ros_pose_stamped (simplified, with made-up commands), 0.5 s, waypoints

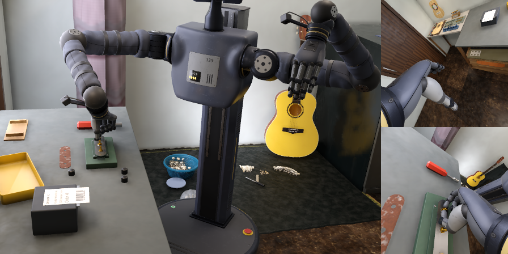R 429 -236 36, 0 0 -100, -93 -38 0, 1, tips 18 34 106, 18 57 108, 6 44 71, -10 40 63, -21 39 57. L 374 411 345, 0 0 -100, -100 0 0, 96, tips 15 12 123, 21 -106 124, 4 -106 125, -13 -107 122, -28 -104 102. Camera 1607 669 740, -83 -39 -40, -45 89 6
right_pose: {position: {x: 0.4291, y: -0.2363, z: 0.0360}, orientation: {x: 0.830, y: -0.558, z: 0.002, w: 0.001}}
right_gripper: {position: 0.0011}
right_thumb: {thumb_x: 0.0177, thumb_y: 0.0342, thumb_z: 0.1061}
right_index: {index_x: 0.0184, index_y: 0.0570, index_z: 0.1081}
right_middle: {middle_x: 0.0064, middle_y: 0.0436, middle_z: 0.0709}
right_ring: {ring_x: -0.0098, ring_y: 0.0402, ring_z: 0.0630}
right_little: {little_x: -0.0213, little_y: 0.0392, little_z: 0.0567}
left_pose: {position: {x: 0.3742, y: 0.4107, z: 0.3454}, orientation: {x: 0.707, y: -0.707, z: 0.000, w: 0.001}}
left_gripper: {position: 0.0960}
left_thumb: {thumb_x: 0.0150, thumb_y: 0.0120, thumb_z: 0.1231}
left_index: {index_x: 0.0211, index_y: -0.1057, index_z: 0.1242}
left_middle: {middle_x: 0.0040, middle_y: -0.1062, middle_z: 0.1253}
left_ring: {ring_x: -0.0126, ring_y: -0.1069, ring_z: 0.1215}
left_little: {little_x: -0.0282, little_y: -0.1044, little_z: 0.1022}

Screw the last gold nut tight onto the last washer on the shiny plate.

right_pose: {position: {x: 0.4313, y: -0.2349, z: 0.0352}, orientation: {x: 0.439, y: -0.899, z: 0.001, w: 0.001}}
right_gripper: {position: 0.0000}
right_thumb: {thumb_x: 0.0176, thumb_y: 0.0402, thumb_z: 0.1039}
right_index: {index_x: 0.0194, index_y: 0.0516, index_z: 0.1054}
right_middle: {middle_x: 0.0064, middle_y: 0.0437, middle_z: 0.0654}
right_ring: {ring_x: -0.0097, ring_y: 0.0402, ring_z: 0.0578}
right_little: {little_x: -0.0206, little_y: 0.0400, little_z: 0.0537}
left_pose: {position: {x: 0.3741, y: 0.4106, z: 0.3456}, orientation: {x: 0.713, y: -0.701, z: 0.000, w: 0.000}}
